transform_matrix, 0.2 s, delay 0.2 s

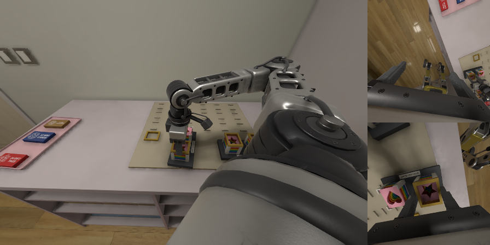R 294 -285 951, 0 0 -100, -53 85 -1, 55. L 481 206 1340, 0 0 -100, 0 -100 0, 110. Base. Head -50 40. Camera 95 -65 1312, 49 -59 -64, -77 -64 0
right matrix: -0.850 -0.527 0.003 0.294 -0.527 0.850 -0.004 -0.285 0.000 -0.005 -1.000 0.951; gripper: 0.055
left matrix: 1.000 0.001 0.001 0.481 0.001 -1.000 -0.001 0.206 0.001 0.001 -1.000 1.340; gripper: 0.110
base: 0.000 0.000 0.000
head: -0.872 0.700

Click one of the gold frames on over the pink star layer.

right matrix: -0.849 -0.528 0.005 0.294 -0.529 0.849 -0.004 -0.285 -0.002 -0.005 -1.000 0.936; gripper: 0.043
